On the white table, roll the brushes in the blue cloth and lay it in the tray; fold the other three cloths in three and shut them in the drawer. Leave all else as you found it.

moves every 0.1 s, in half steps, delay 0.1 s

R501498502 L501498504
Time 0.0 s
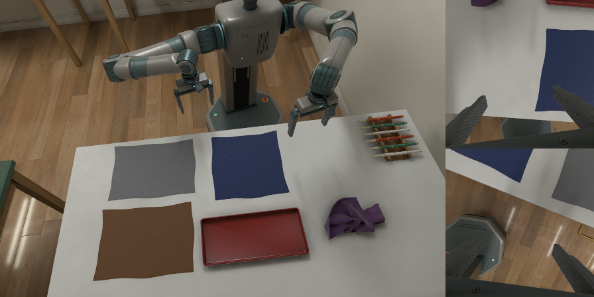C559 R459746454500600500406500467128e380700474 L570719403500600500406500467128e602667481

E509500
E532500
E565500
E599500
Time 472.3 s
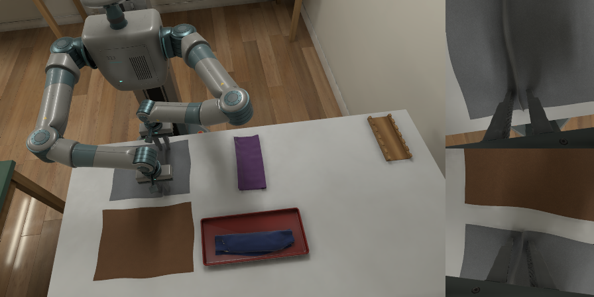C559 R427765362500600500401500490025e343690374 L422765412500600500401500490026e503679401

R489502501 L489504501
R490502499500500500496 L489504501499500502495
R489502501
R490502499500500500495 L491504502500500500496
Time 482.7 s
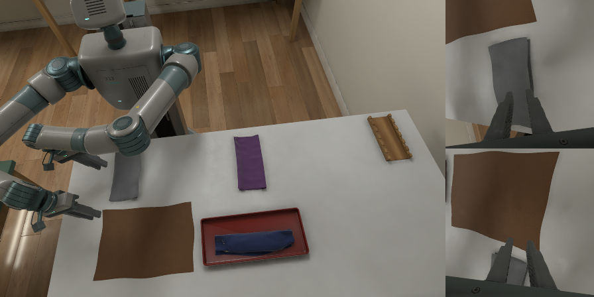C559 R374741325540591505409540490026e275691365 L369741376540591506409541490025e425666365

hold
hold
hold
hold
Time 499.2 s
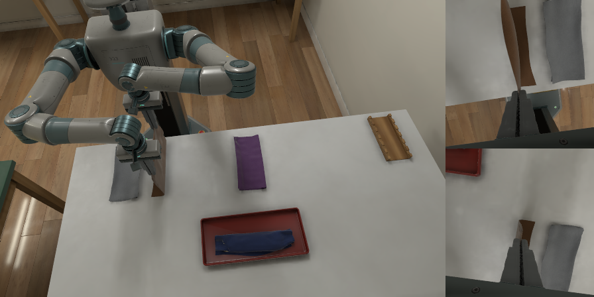C559 R429723361500600500400500490002e346664377 L423724412500600500400500490003e508656409

R538536506 L538534506
R536534505 L537536508
R537536508 L536536505
R538536506 L537536508
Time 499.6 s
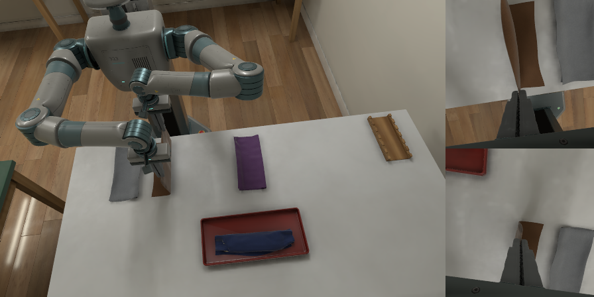C559 R435729362500600500400500490002e352668378 L430729413500600500401500490003e514661412

R538536506 L538536506
R536534505 L536534505
R533532507 L534532505
R528528505 L528528505
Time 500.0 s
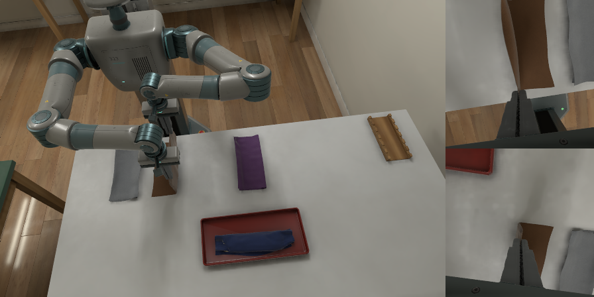C559 R441735363500600500400500490002e358671378 L436735413500600500401500490003e520666415

R521522506 L522522504
R514512504 L514514504
hold
hold
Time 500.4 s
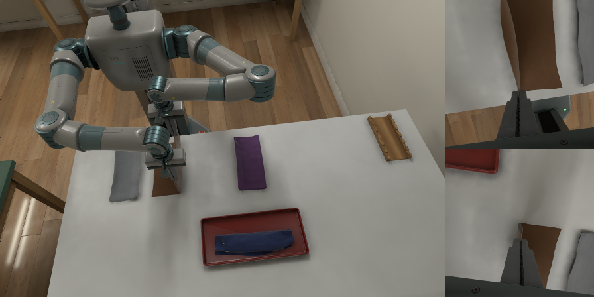C559 R444738363500600500400500490002e361673379 L439738414500600500401500490003e523669417

hold
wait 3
R495498503 L496498501
hold
hold
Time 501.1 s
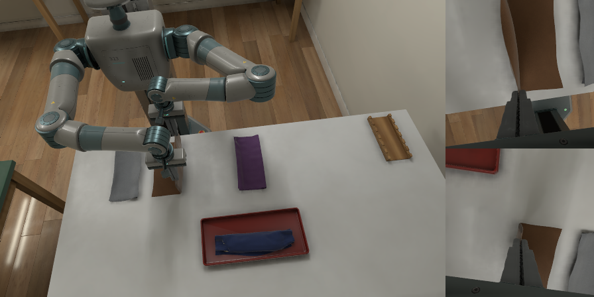C559 R444738363500600500400500490002e360673378 L439739414500600500401500490003e523669417

hold
hold
R489500501499500496500 L491500502499500496500
R483504502500500492500 L483504502500500492500
R473508501501500488500 L473506501501500488500
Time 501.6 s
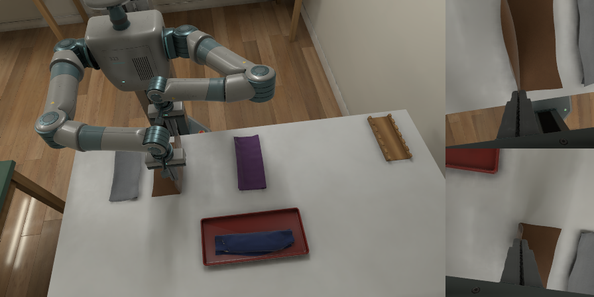C559 R444739363501600500401501490002e358674378 L439739414501600500401501490003e521668415

R468510502502500484500 L467510501502500484500
R467510501503500482500 L467510501503500482500
R468512502503498480500 L467512501501500480500
R469512500503498480500 L467512501501500480500
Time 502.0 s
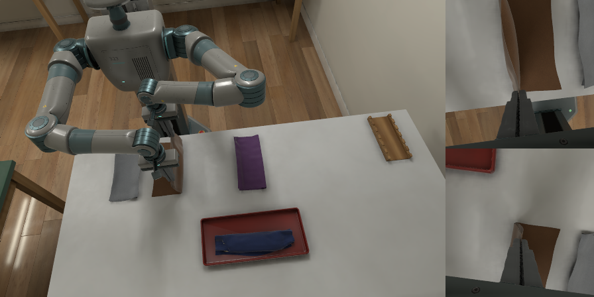C559 R439740363509600501401509490002e347677376 L434740413509600501401509490003e510666407

R469514500503500480500 L467514501501500480500
R469514500504500478500 L469514500502500478500
R468514502504500476500 L468516502502500478500
R467518501502500476500 L468518502502500478500
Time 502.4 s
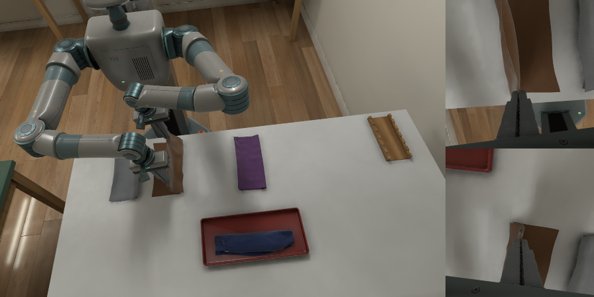C559 R434743363520598502403520490002e335682374 L429743413521598502403521490003e496665400

R467520501502500476500 L467520501502500476500
R467522501503500474500 L467522501502500476500
R467524501505500474500e417550509 L467526501503500474500
R467530501503500472500e412552514 L465530501503500474500
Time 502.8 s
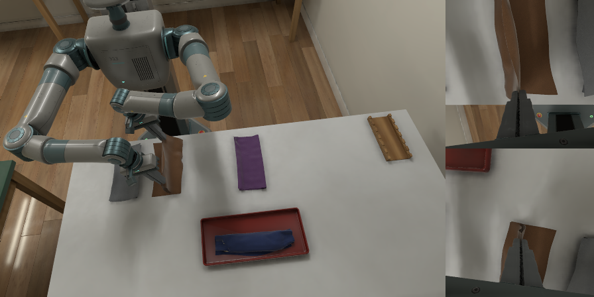C559 R429746363533594504406534490002e322690375 L424746413534594504406534490003e480666394

R467534501503500472500e415558517 L465534501503500474500e395514476
R468534502503500474500e422562521 L467534501502500476500e394502484
R471534501504500476500 L471534501502500478500e403488491
R477532500503500480500 L477532500501500482500e417494494
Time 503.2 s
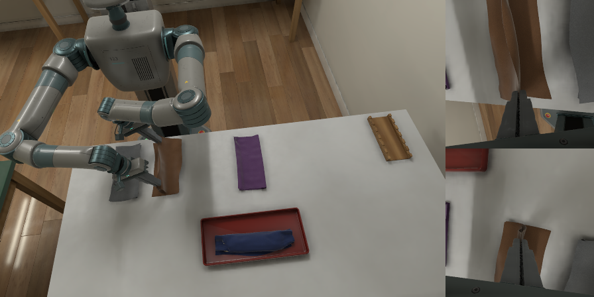C559 R425751362545589505412546491002e311696377 L419751413545589506412546491003e467667391

R481530501502500484500 L482530499502500484500
R485530500502500486500 L485530500502500486500
R489528501501500488500 L487528501501500488500
R489524501501500490500 L489524501500500492500
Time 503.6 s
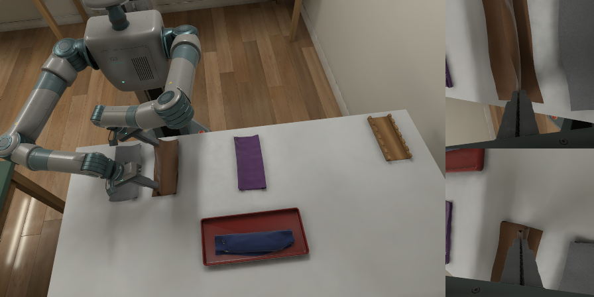C559 R421757362555583507417555492002e302706381 L415757413555583507417555492003e453668390

R493520502500500492500 L494518500500500494500
L498512501
L499506502
hold
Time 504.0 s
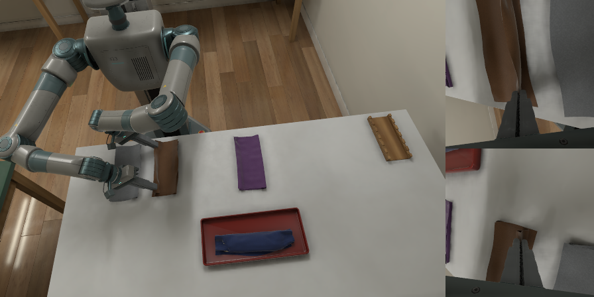C559 R419760362558581507420559492002e299709382 L414760412558581507419558492003e449670390

hold
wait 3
R504498501 L503500503
hold
hold
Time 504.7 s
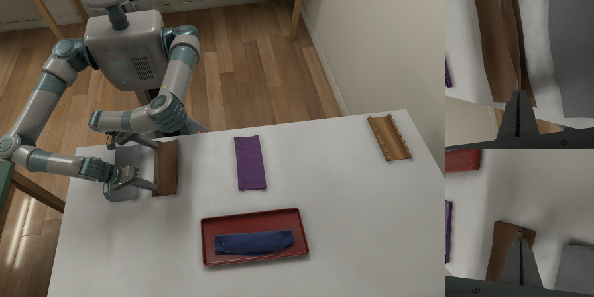C559 R419760362558581507420559492002e299709382 L414761413558581507419558492003e449671390

L503498503501500498500
hold
hold
hold
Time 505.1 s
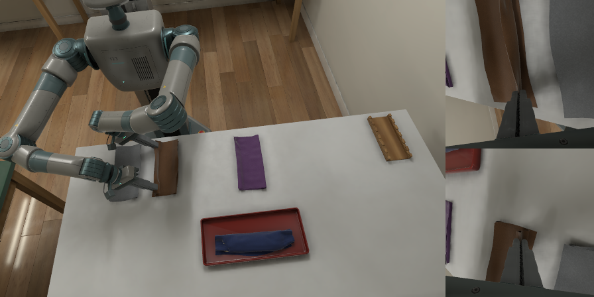C559 R420760362558581507420559492002e299709382 L414760413559581507420559492003e449671390

R501498502500500500510 L502498501500500500510
R501498502500500500505 L502498501500500500505
R501496502500500500503 L501496502499500502503
L501496502
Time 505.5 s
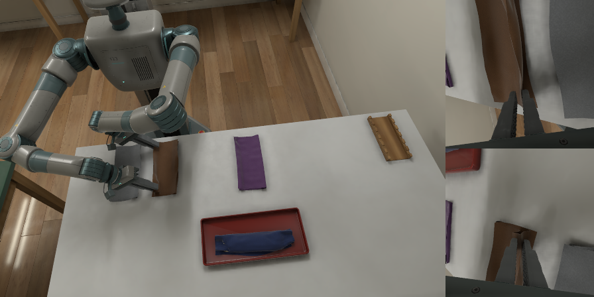C559 R420760362558581507420559492010e299709382 L414760412559581507420559492011e449671390

R501494502500500500504 L501494502500500500504
R501492502 L501494502500500500500
R499490502 L499490502
R496488501 L496488501
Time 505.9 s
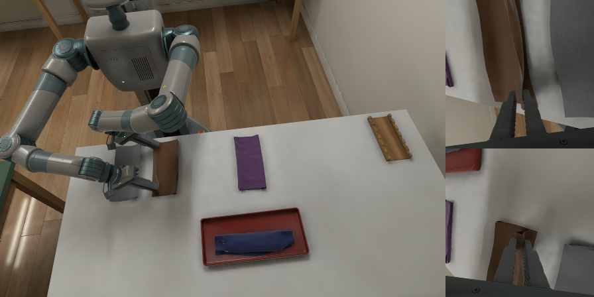C559 R420759362558581507420559492014e299708382 L414760413558581507420559492015e449670390

R491484502 L492484500
R487478501 L485480500
R483474502500500500504 L484474500500500500504
R481470501 L481470501
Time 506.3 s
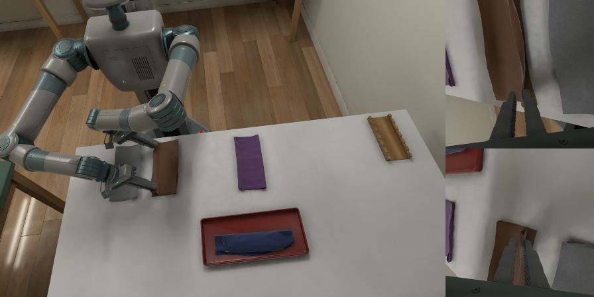C559 R418757362559581507420559492018e297707383 L412757412558581507419559492019e448668390

R481466501499500504500 L481464501499500504500
R482458499497500510500 L479458501498500508500
R482450499498500516505 L482450499498500516505
R482442499498500524500 L482444499498500524500
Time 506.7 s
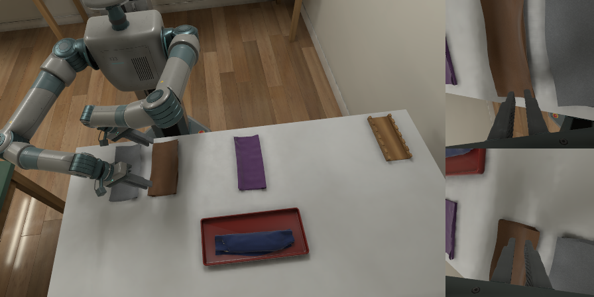C559 R414751361556583507418556492023e296702382 L408751412556583507417556492024e448664391

R484442500497500528500 L484442500497500528500
R485446500497500528500 L485448500497500528500
R489460501496500522500 L489460501496500522500
R491476502498500514500
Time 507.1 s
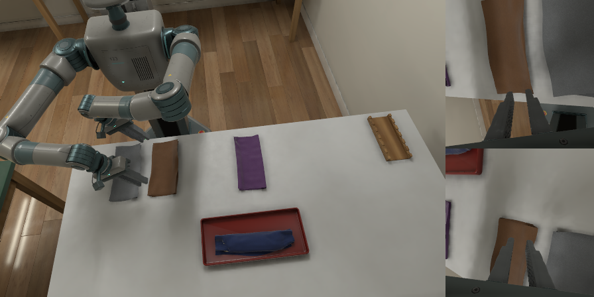C559 R412742361543590505410544491023e301691380 L406742412543590505410543491024e457658393

R496488501
hold
hold
L501498502
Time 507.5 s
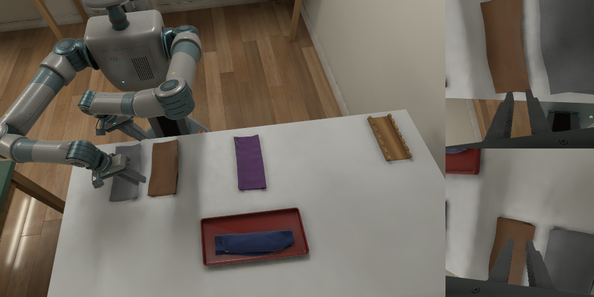C559 R411741361541591505409541491023e302690379 L405741411540591505409541491024e458658393

B499500500
B493503500
B482508500
B468513500
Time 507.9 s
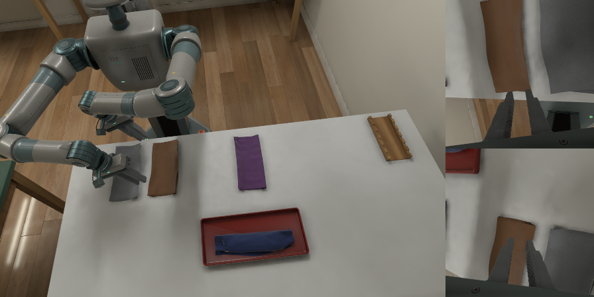C559 R412742363541591505409541491023e303689382 L406742414541591505409541491024e459657396

B457518501
B448521501
B444523501
B443524501
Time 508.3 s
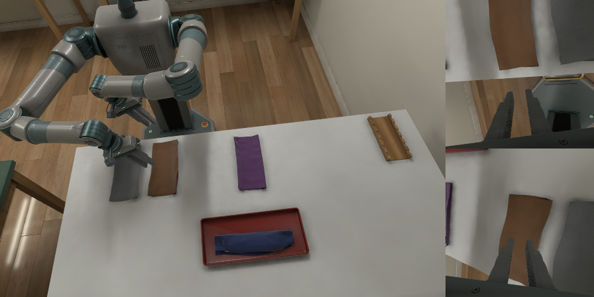C559 R418741386541591505409541490023e309689404 L412741437540591505409541490024e465657418

B445523501
B450521500
B459517500
B471512500
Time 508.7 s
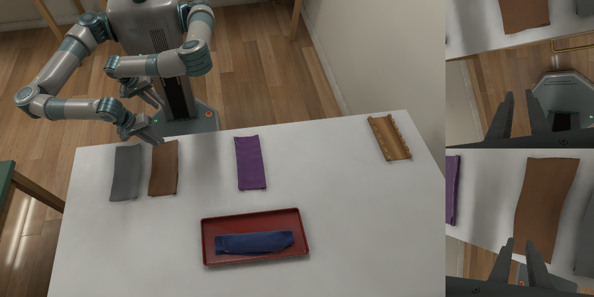C559 R425741408541591505409541490023e316690426 L419741459540591504409541490024e472658440

B484506501
hold
hold
hold
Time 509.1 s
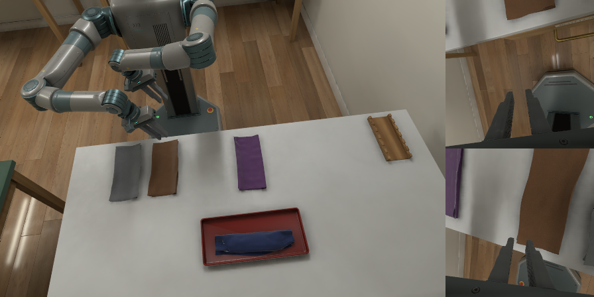C559 R426741411541591505409541490023e317690430 L420742462540591505409541490024e473658444

hold
hold
hold
hold
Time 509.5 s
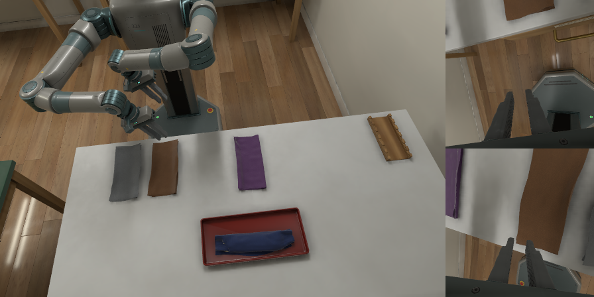C559 R426741412541591505409541490023e317689430 L420741463540591505409541490024e473657444

hold
hold
hold
hold
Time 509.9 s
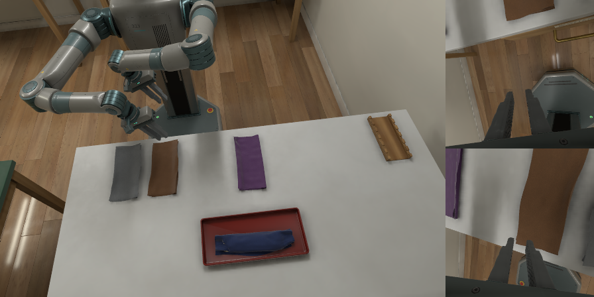C559 R426741412541591505409541490023e317690430 L420741462541591505409541490024e473658444

R496498493499500504503 L496504499501508502500
R488498482498500506500 L491508495503514505500
R481498472499500510500 L485514494504524507500
R476498467499500512500 L481518493504528509500
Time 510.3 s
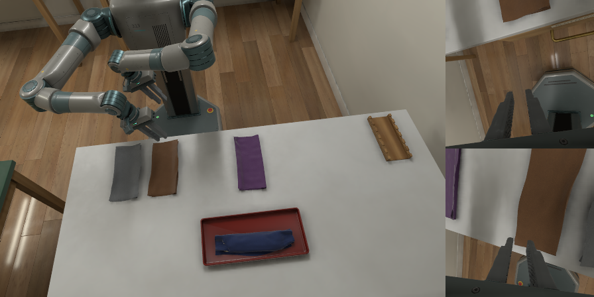C559 R424741409538592505408539490026e318689429 L419742462539592504408539496024e473659444

R473496462498500514500 L479520492506534510500
R472496459498500514500 L478522490506536510503
R469496454498500516503 L475524487506540510500
R467498452498502516500 L473526486505540512500
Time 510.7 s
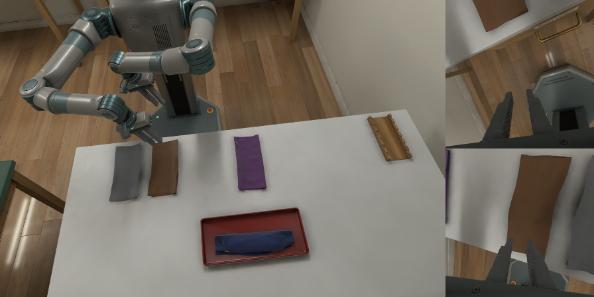C559 R420741403531595504406532490026e319686429 L415746460534594499407534516027e472663443

R466498449495502517500 L473526486503542511500
R466496449495500517505 L473526486503544511500
R466496451495500517500 L473528484502546509500
R467496452498500516500 L473528484502544509500
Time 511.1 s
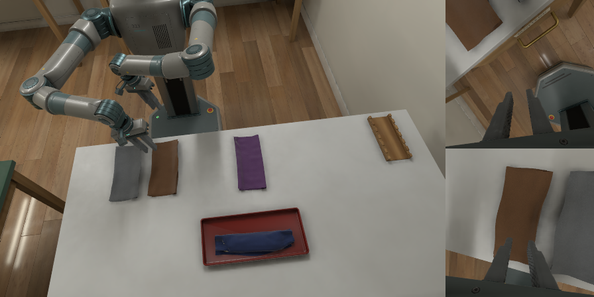C559 R414741394523597503403523490031e322683428 L410751457528596494412528538027e471667442

R471498455498500516500 L473528484502544507500
R474498458498500516500 L476530483502542507500
R476498460498500514500 L478530482500542506500
R477498461496500514503 L479532480500540506500
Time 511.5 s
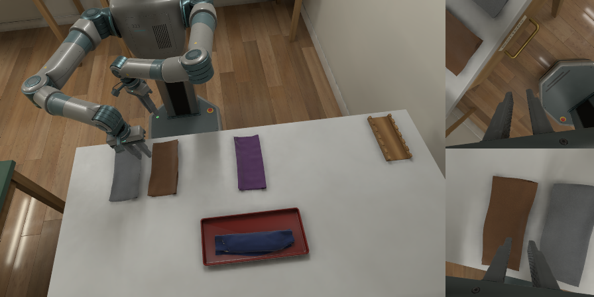C559 R409741387514599502402515490031e326681427 L406756454523597490423525558027e470672441

R477500461496500514500 L477534479498540506500
R479502461496500514500 L477534477498542506500
R477504461498502514500 L478536473499544504500
R479506461498500514500 L479540471499544504500
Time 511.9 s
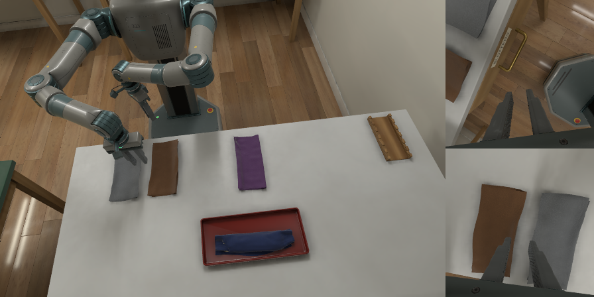C559 R405741380507600501401507490034e330680427 L402761450517597485438523575027e470676440

R479508461497500512500 L479542470497544503500
R479508461497500512504 L477540469497544503500
R481508464497500512500 L477540469497542503500
R483508464497500512500 L479540470497540503500
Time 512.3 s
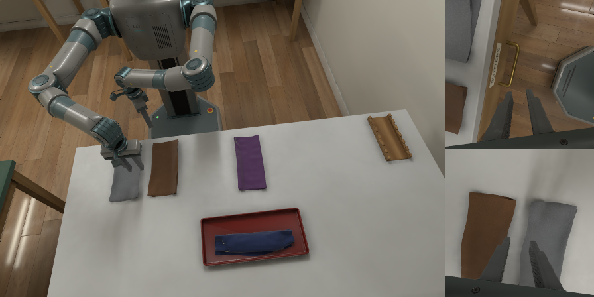C559 R402743374501600500401501490038e334679426 L399768445512597481457523587027e470680440

R484508467497500512500 L481538470495538503500
R485508471497500512500 L483536473496536501500
R486506474497500510500 L484532475496534501500
R488504476498500508500 L485528479496530501500e498508499
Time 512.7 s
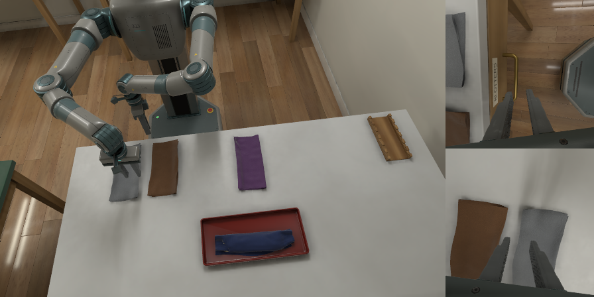C559 R400745368495600499401495490038e339679426 L395774440507597477476524594027e470684440

R489504480498500506500 L488522482496526501500e500508500
R492504485498500506500 L492518485496520501500
hold
L497504495
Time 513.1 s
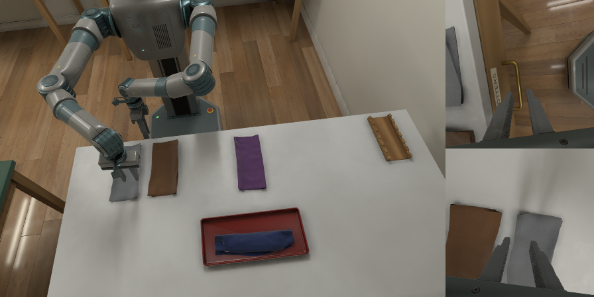C559 R398746365492600499401492489038e342680425 L394778437504597475487526596027e470685440

hold
L499498502500502500500
hold
hold
hold
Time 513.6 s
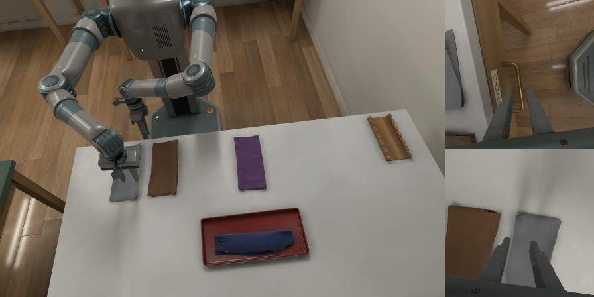C559 R398746365491600499401491490038e342679425 L394778437503597474489526596027e470685440

L502508499
R501498502 L503520497
L502532494
L502540492
L503546490
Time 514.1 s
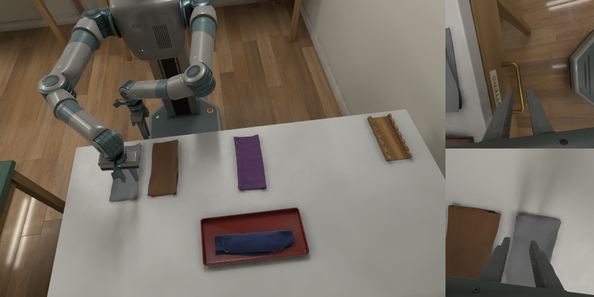C559 R398746365491600499401491490038e342679425 L394781436503597474489526596027e470688440

L503548488
L503548490
L503544490
L502538492
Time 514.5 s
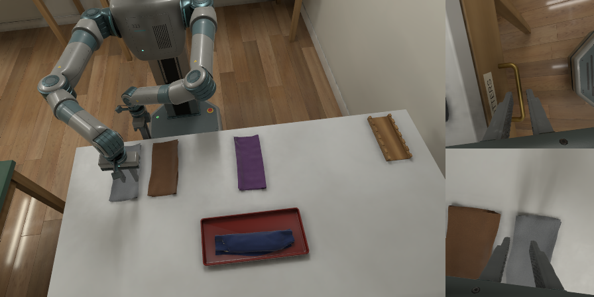C559 R398746365491600499401491490038e342679425 L394789434503597475489526596027e470694440

L502530494
L501518496
hold
hold
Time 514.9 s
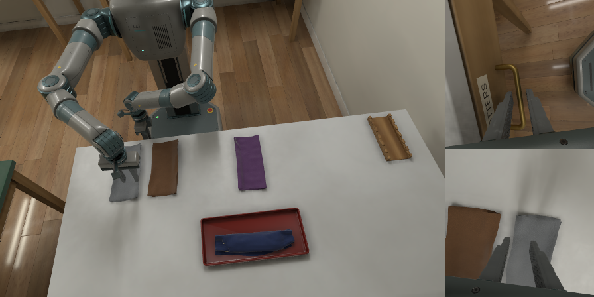C559 R398746365491600499401491490038e342679425 L394794433503597474489526596027e470697440

L501500502
hold
hold
L501498502500500500491
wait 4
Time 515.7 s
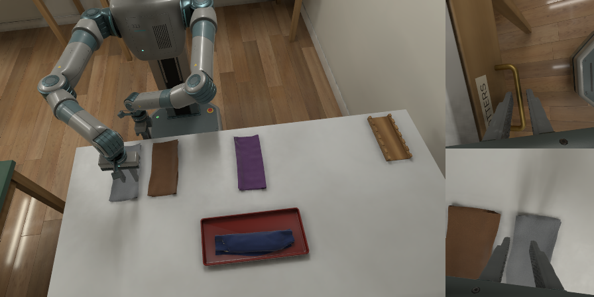C559 R398746365491600499401491490038e342679425 L394794433503597474489526596022e470697440

hold
L499498502500500500491
hold
hold
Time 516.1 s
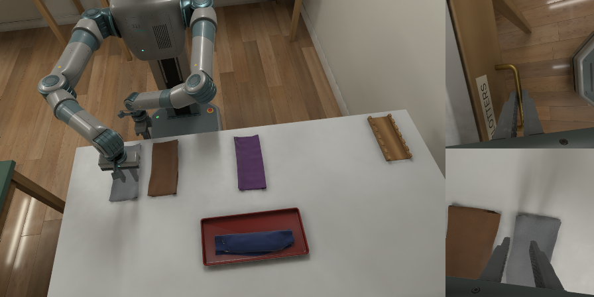C559 R398746365491600499401491490038e342679425 L394794433503597474488526596010e470697440

hold
L499498502500500500495
L499498502500500500495
L499498502500500500495
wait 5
L500498506
L499498512
L497500518
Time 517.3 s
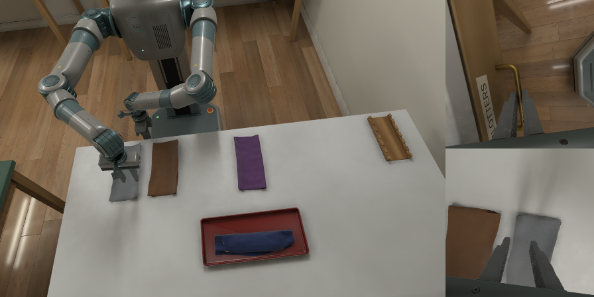C559 R398746365491600499401491490038e342679425 L394794433503597474488526596010e470697440

L498500524
L497498528e492498500
L496498530
L496498532
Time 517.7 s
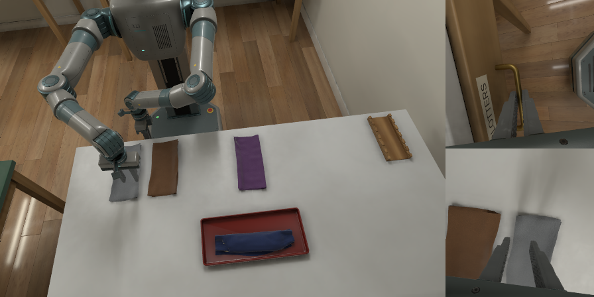C559 R398746365491600499401491490038e342679425 L394794436503597474488526596010e469697440

L496498536
L495500540
L494500544
L493500550504502501500
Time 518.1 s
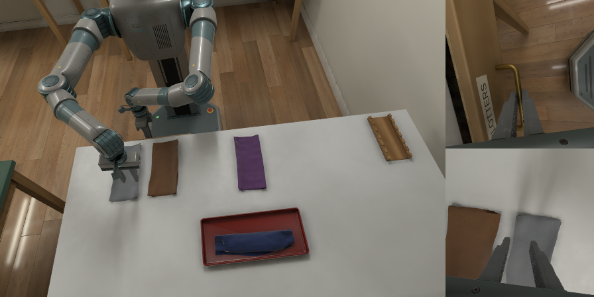C559 R398746365491600499401491490038e342679425 L393794441503596474488526596010e467698440

L494500552
L493500558506502502500
L493500558506500500500
L492500562508500500500
